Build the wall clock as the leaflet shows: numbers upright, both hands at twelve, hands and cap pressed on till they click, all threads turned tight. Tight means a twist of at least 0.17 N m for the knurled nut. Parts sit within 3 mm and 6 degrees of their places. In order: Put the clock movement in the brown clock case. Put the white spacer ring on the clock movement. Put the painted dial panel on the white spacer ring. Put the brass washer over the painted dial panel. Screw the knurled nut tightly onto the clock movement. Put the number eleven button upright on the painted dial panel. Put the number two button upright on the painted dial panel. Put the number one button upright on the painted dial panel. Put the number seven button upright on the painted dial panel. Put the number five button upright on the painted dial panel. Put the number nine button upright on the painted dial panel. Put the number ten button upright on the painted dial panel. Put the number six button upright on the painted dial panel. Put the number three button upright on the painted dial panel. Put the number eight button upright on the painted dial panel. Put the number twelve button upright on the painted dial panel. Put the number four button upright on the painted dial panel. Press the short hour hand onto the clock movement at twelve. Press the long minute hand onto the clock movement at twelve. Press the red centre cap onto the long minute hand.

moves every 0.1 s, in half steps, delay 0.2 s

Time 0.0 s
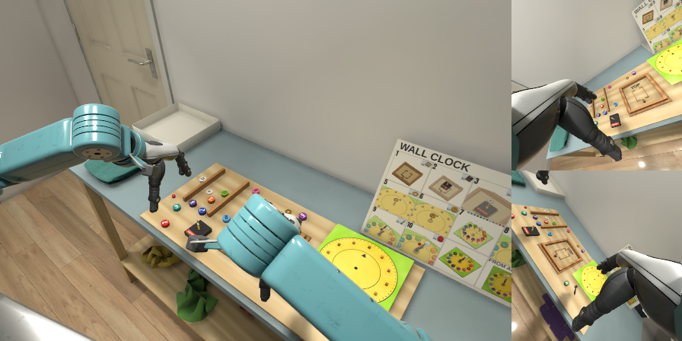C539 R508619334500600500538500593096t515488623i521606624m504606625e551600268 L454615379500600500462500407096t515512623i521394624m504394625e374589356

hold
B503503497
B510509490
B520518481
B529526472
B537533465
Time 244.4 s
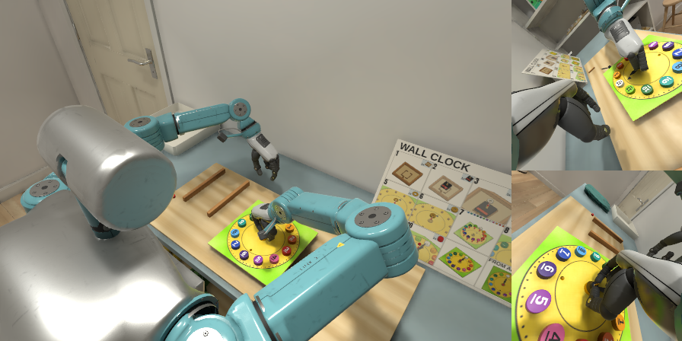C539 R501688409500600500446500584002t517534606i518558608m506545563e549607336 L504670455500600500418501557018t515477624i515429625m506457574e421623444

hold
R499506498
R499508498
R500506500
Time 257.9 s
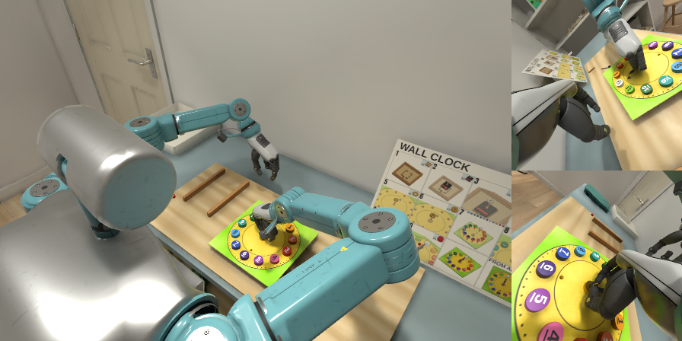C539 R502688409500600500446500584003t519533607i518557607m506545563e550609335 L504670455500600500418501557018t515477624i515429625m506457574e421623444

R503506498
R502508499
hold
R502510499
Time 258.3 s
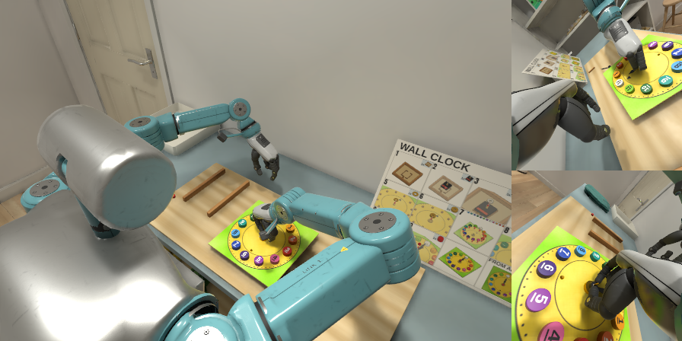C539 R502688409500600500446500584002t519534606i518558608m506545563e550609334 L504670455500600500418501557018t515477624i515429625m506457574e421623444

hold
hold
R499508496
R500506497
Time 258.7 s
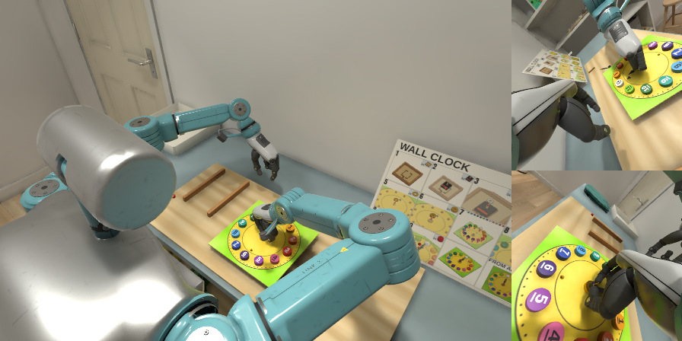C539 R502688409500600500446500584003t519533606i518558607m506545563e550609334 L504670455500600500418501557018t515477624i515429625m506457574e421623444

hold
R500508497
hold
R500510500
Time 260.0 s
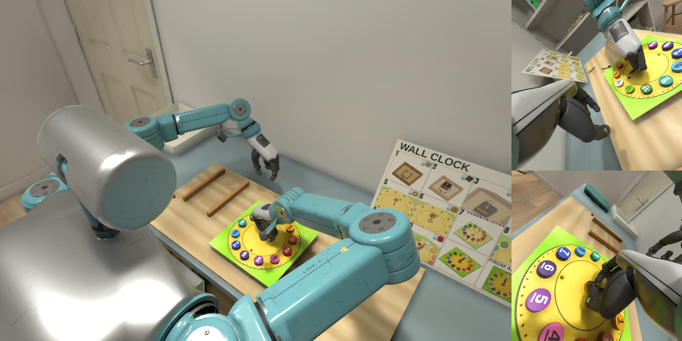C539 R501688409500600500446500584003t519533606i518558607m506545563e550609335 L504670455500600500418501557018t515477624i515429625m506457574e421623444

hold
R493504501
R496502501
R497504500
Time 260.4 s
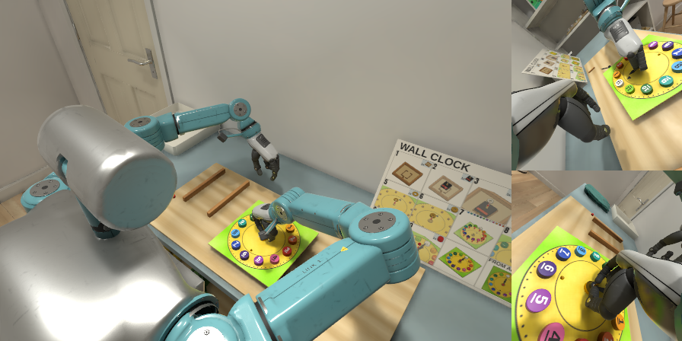C539 R501688409500600500446500584003t518534606i518558607m506545563e550609335 L504670455500600500418501557018t515477624i515429625m506457574e421623444

R500506500
hold
R500508500
hold
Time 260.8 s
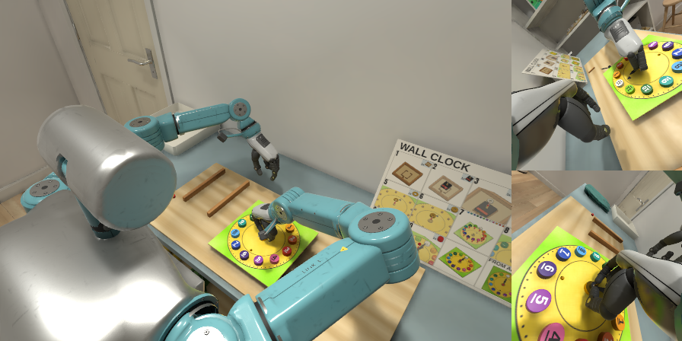C539 R501688409500600500446500584003t518534606i518558607m506545563e550609335 L504670455500600500418501557018t515477624i515429625m506457574e421623444

R498506501
R498504504
R496504505
R498502504
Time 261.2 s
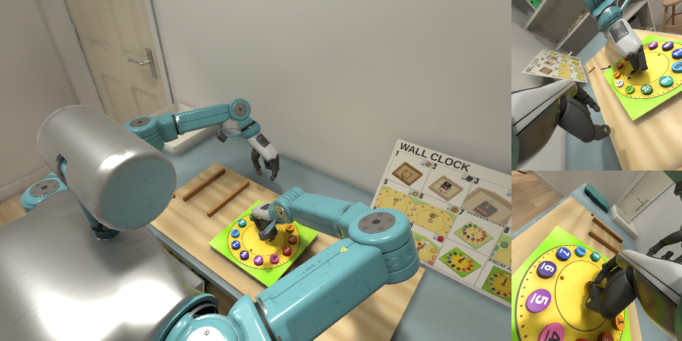C539 R501688409500600500446500584003t518533606i518558607m506545563e550609335 L504670455500600500418501557018t515477624i515429625m506457574e421623444

R500502500
R502504499
hold
R502506499
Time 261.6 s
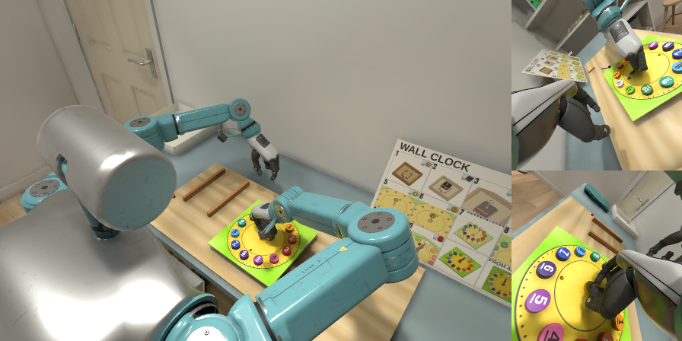C539 R501688409500600500446500584003t518533606i518557607m506545563e550609335 L504670455500600500418501557018t515477624i515429625m506457574e421623444

R500508500
hold
R503506500
R504504502
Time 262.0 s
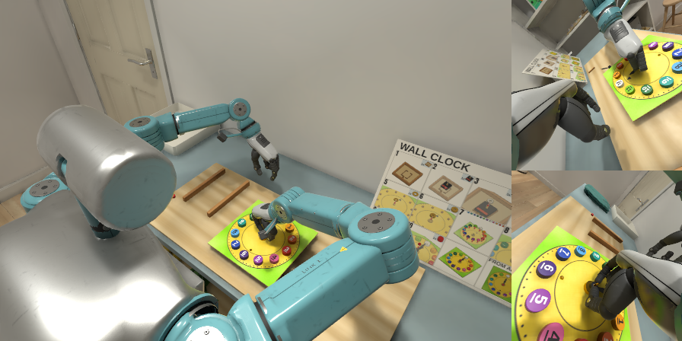C539 R501688409500600500446500584003t518533606i518557607m506545563e550609335 L504670455500600500418501557018t515477624i515429625m506457574e421623444

hold
R504504499
R506502498
R507502499
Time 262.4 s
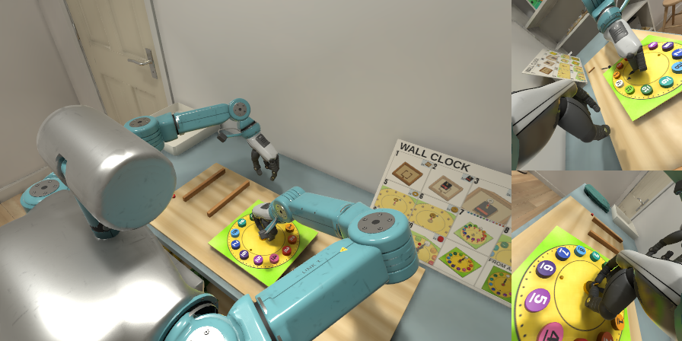C539 R501688410500600500446500584003t518533606i518557607m506545563e550609335 L504670455500600500418501557018t515477624i515429625m506457574e421623444

R504502499
R503500498
R503502498
R503506498
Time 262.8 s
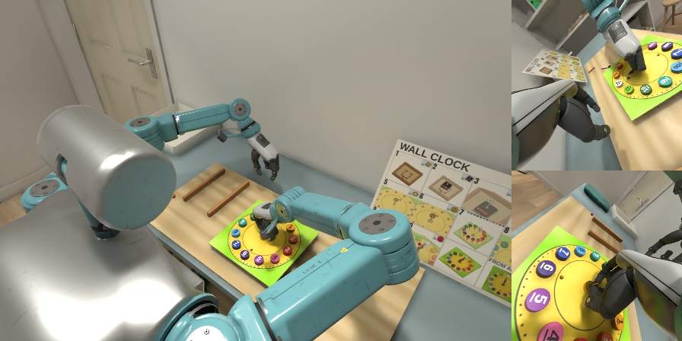C539 R502688409500600500446500584003t518533606i518558607m506545563e550609335 L504670455500600500418501557018t515477624i515429625m506457574e421623444

hold
R503508498
hold
hold
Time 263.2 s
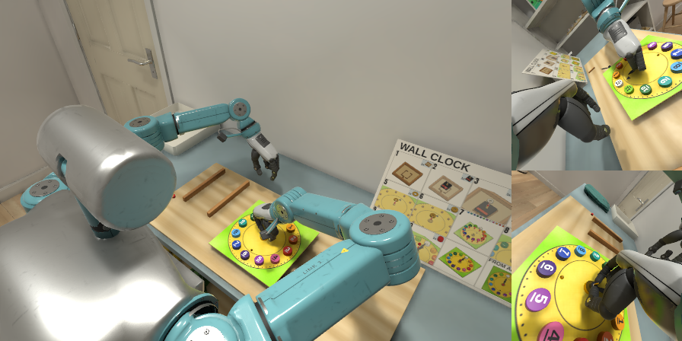C539 R502688409500600500446500584003t518534606i518558607m506545563e550609334 L504670455501600500418501557018t515477624i515429625m506457574e421623444

R501504494
R502504493
hold
R501502494
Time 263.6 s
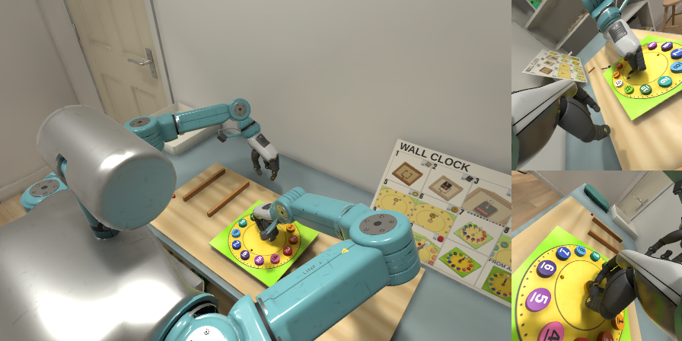C539 R502688409500600500446500584002t518534606i518558608m506545563e550609334 L504670455500600500418501557018t515477624i515429625m506457574e421623444

R499504496
R499506498
hold
R499508498
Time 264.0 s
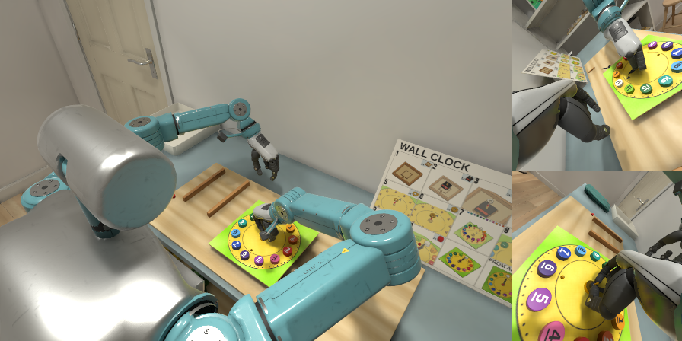C539 R502688409500600500446500584002t518534606i518558608m506545563e550609334 L504670455500600500418501557018t515477624i515429625m506457574e421623444

hold
R499508496
R498506494
R497504492
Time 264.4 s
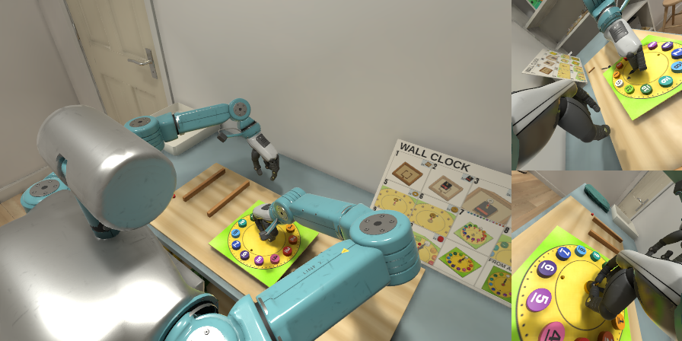C539 R502688409500600500446500584002t518534606i518558607m506545563e550609334 L504670455500600500418501557018t515477624i515429625m506457574e421623444

R495502494
R498502497
R499504498
R499506498
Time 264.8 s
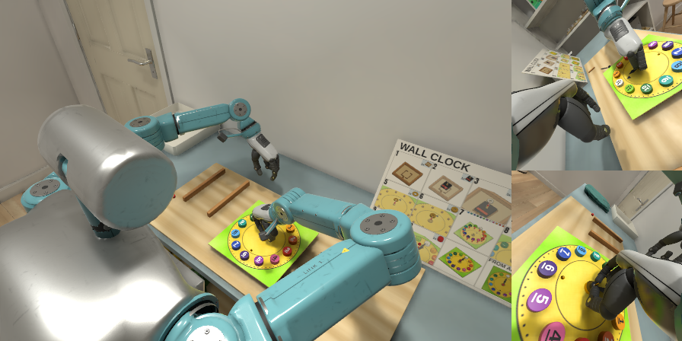C539 R501688409500600500446500584002t517534606i518558608m506545563e550609334 L504670455500600500418501557018t515477624i515429625m506457574e421623444

R500508500
hold
R499508498
R496506498
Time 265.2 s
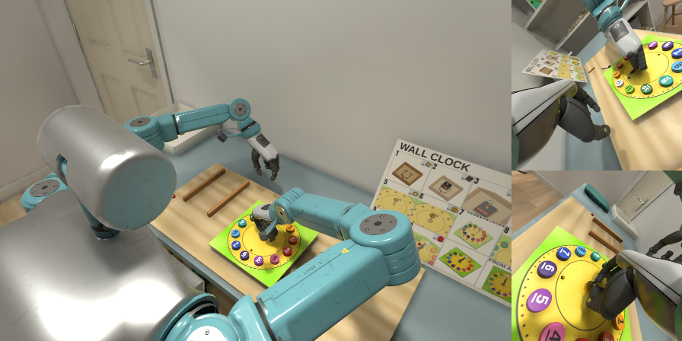C539 R501688409500600500446500584002t517534606i518558607m506545563e550609334 L504670455500600500418501557018t515477624i515429625m506457574e421623444

R493506498
R493504498
R493502498
R496502498
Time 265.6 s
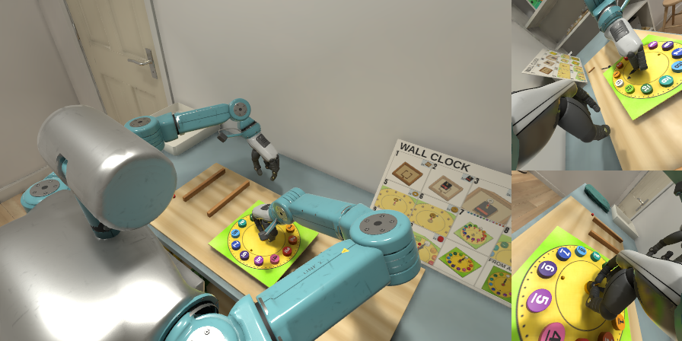C539 R501688409500600500446500584002t517534606i518558607m506545563e550609334 L504670455500600500418501557018t515477624i515429625m506457574e421623444

R497504500
R497506500
R500508500
hold
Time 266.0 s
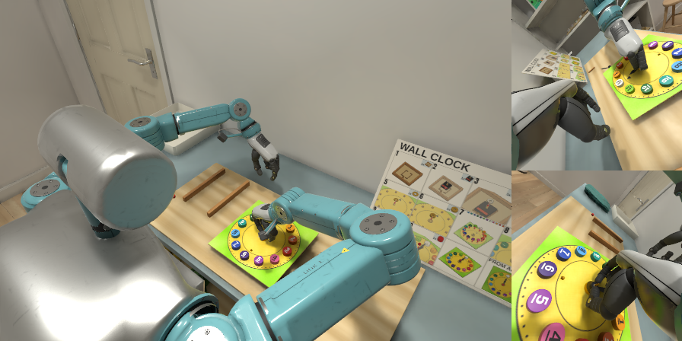C539 R501688409500600500446500584002t517534606i518558608m506545563e550609334 L504670455500600500418501557018t515477624i515429625m506457574e421623444

R497506500
R494504502
R492504503
R491502502
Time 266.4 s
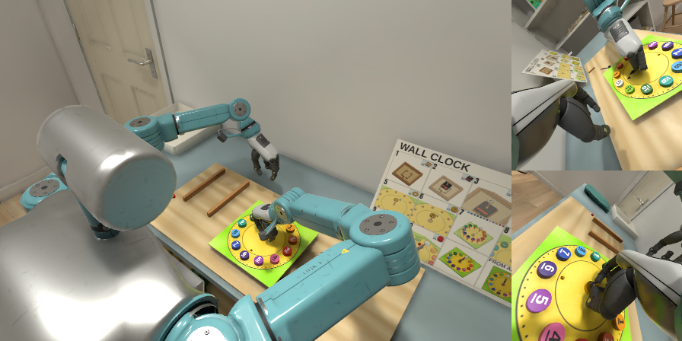C539 R501688409500600500446500584003t517534606i518558607m506545563e550610334 L504670455500600500418501557018t515477624i515429625m506457574e421623444

R497502502
R501504502
hold
R500506500
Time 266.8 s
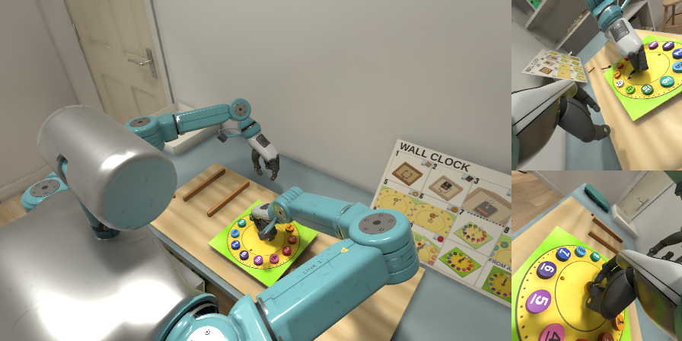C539 R501688409500600500446500584003t517534606i518558608m506545563e550610335 L504670455500600500418501557018t515477624i515429625m506457574e421623444

hold
R498506501
R497504502
R498504504
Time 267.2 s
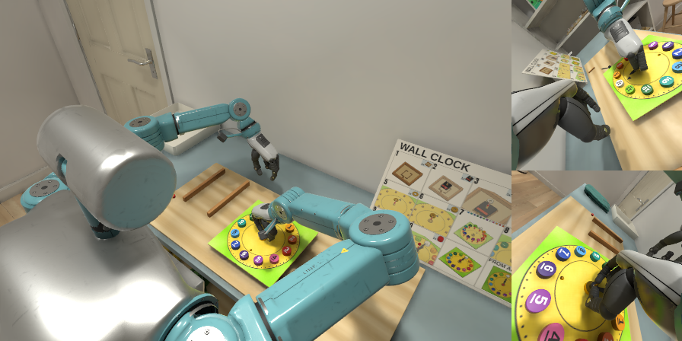C539 R501688409500600500446500584003t518534606i518558607m506545563e550610335 L504670455500600500418501557018t515477624i515429625m506457574e421623444

R498504504
R498500504
R500502503
R500504500
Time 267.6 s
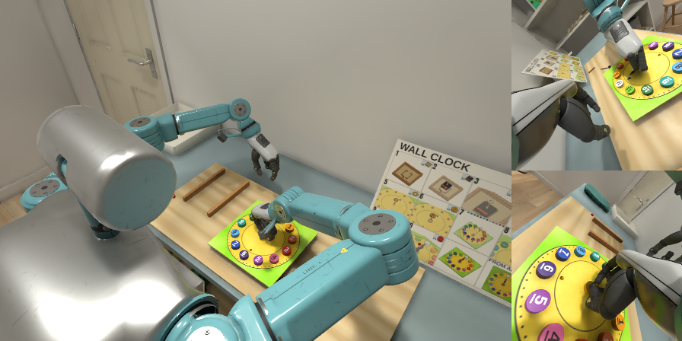C539 R501688409500600500446500584003t518533606i518557607m506545563e550610335 L504670455500600500418501557018t515477624i515429625m506457574e421623444

hold
R500506500
R500508500
R501506502
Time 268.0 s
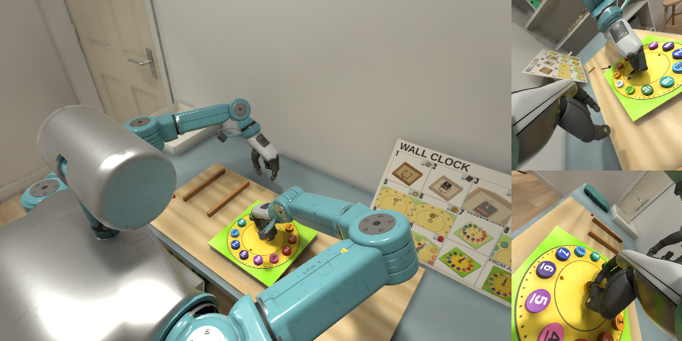C539 R501688409500600500446500584003t518533606i518557607m506545563e550610335 L504670455500600500418501557018t515477624i515429625m506457574e421623444

R504504502
hold
R504502499
R507500499
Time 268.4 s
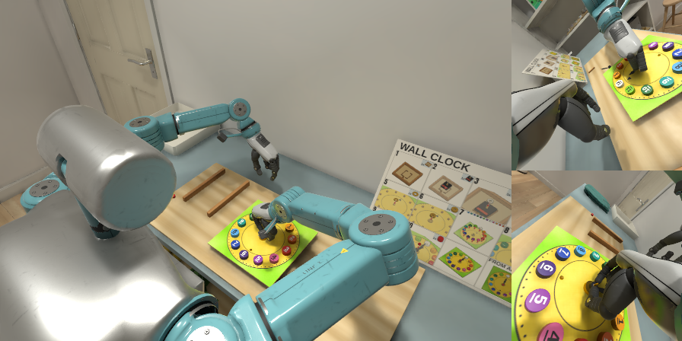C539 R501688410500600500446500584003t518533606i518557607m506545563e550610335 L504670455500600500418501557018t515477624i515429625m506457574e421623444

R507502502
R504502499
R505500496
R503502498
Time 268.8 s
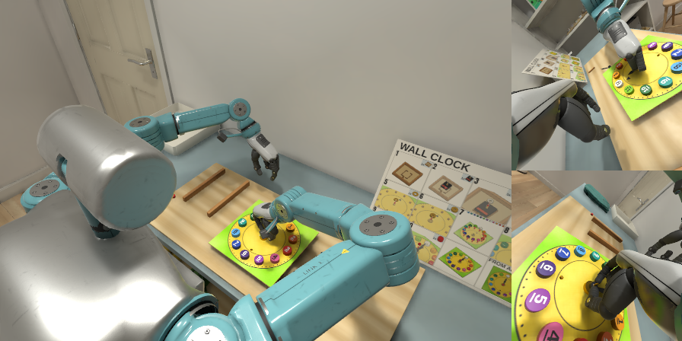C539 R502688410500600500446500584003t518533606i518557607m506545563e550610335 L504670455500600500418501557018t515477624i515429625m506457574e421623444

R502504499
R500506500
R502508499
hold
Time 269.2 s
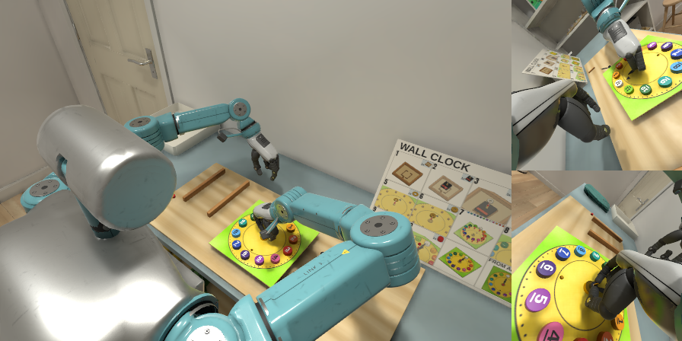C539 R502688409500600500446500584003t518533606i518557607m506545563e550610334 L504670455501600500418501557018t515477624i515429625m506457574e421623444

R499506498
R499504496
R501504494
hold
R501502494
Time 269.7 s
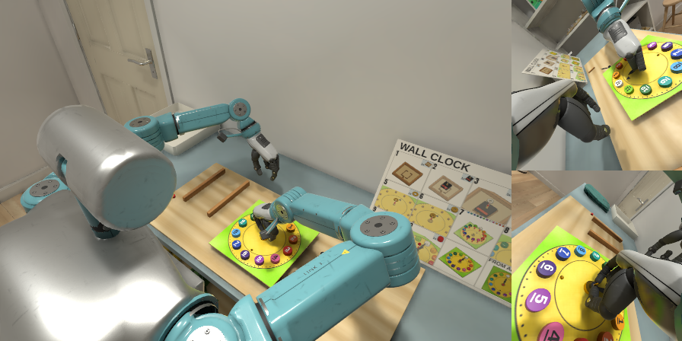C539 R502688409500600500446500584003t518534606i518558607m506545563e550610334 L504670455500600500418501557018t515477624i515429625m506457574e421623444

R499502493
R500504497
R500506500
R500508500
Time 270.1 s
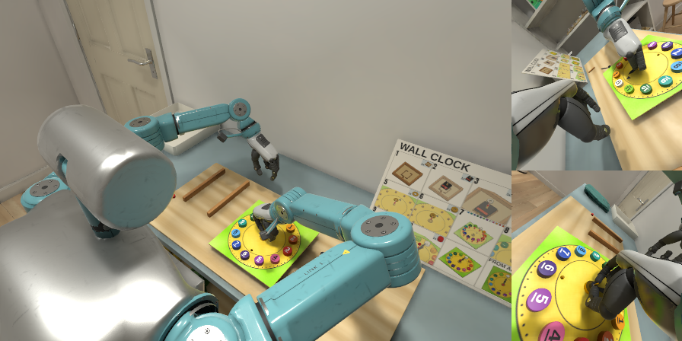C539 R502688409500600500446500584002t518534606i518558608m506545563e551610334 L504670455500600500418501557018t515477624i515429625m506457574e421623444

hold
R502510499
R500508497
R499506496
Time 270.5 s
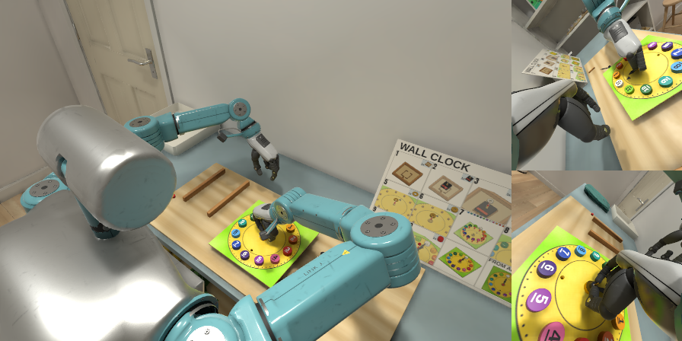C539 R502688409500600500446500584003t518534606i518558607m506545563e551610334 L504670455500600500418501557018t515477624i515429625m506457574e421623444

hold
hold
R499506498
R500508500
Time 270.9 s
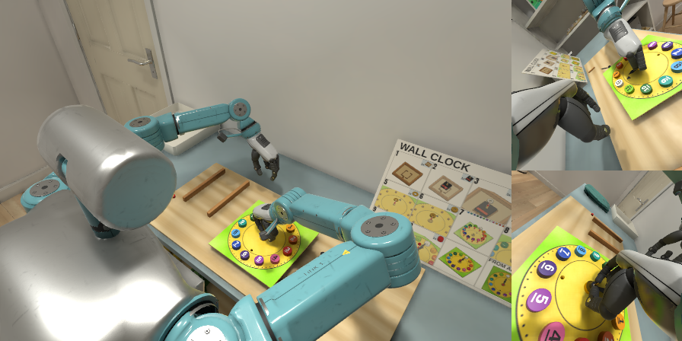C539 R502688409500600500446500584002t518534606i518558607m506545563e551610334 L504670455500600500418501557018t515477624i515429625m506457574e421623444

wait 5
R502504499
hold
R500502497
Rt499507497
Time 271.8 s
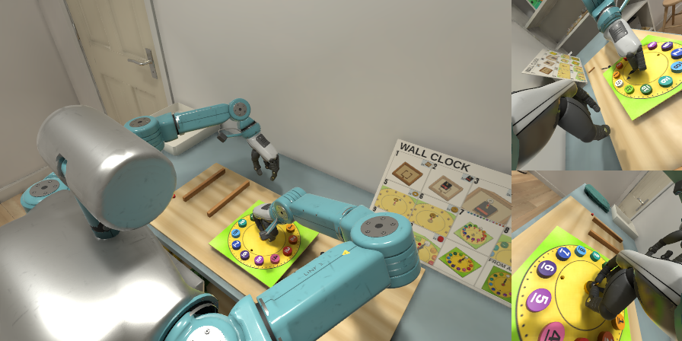C539 R502688409500600500446500584003t518534606i518558607m506545563e551610334 L504670455500600500418501557018t515477624i515429625m506457574e421623444

R499502498
R497500500
hold
R500504500
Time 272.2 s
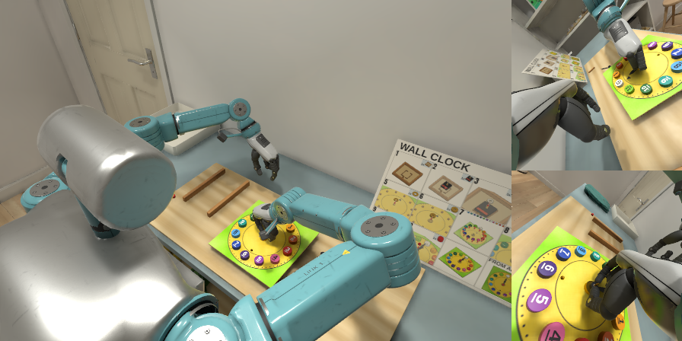C539 R502688409500600500446500584002t517534606i518558608m506545563e551610334 L504670455500600500418501557018t515477624i515429625m506457574e421623444

R500506500
R500506500
hold
R500506503
R502504503
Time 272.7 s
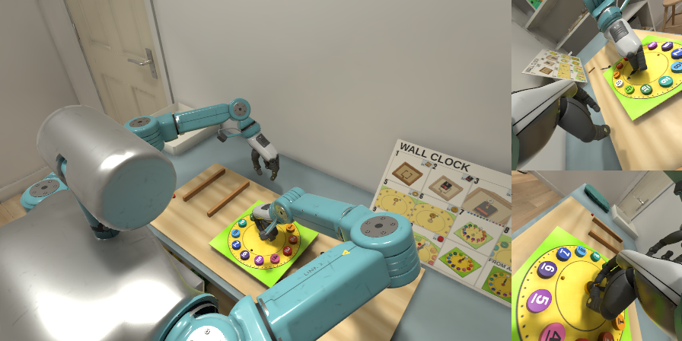C539 R501688409500600500446500584002t516534606i518558608m506545563e551610334 L504670455500600500418501557018t515477624i515429625m506457574e421623444

R502504503
R502502503
R504500502
R507502502
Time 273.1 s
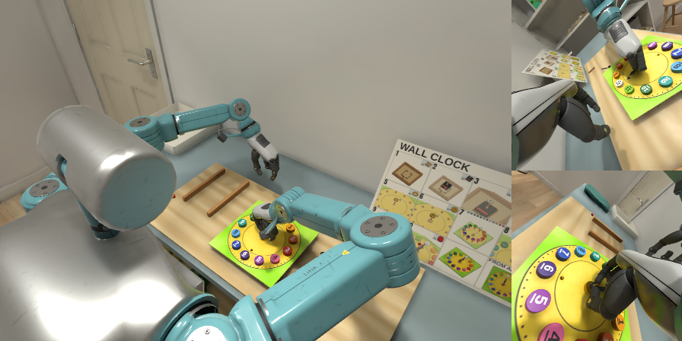C539 R501688409500600500446500584002t517534606i518558608m506545563e550611334 L504670455500600500418501557018t515477624i515429625m506457574e421623444

R506500501
R503500498
R503502500
R503504500
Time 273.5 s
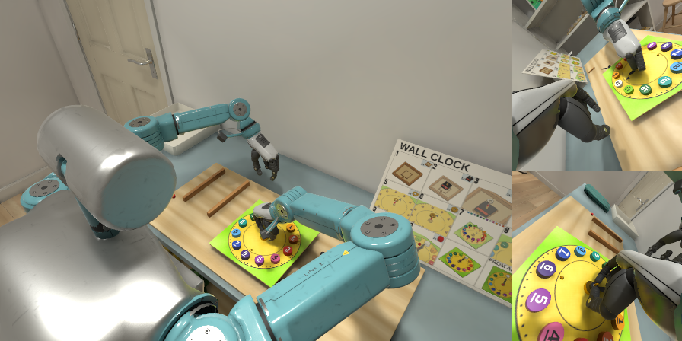C539 R502688409500600500446500584002t517534606i518558608m506545563e551611334 L504670455501600500418501557018t515477624i515429625m506457574e420623444

R501508502
hold
R500510500
R502510499
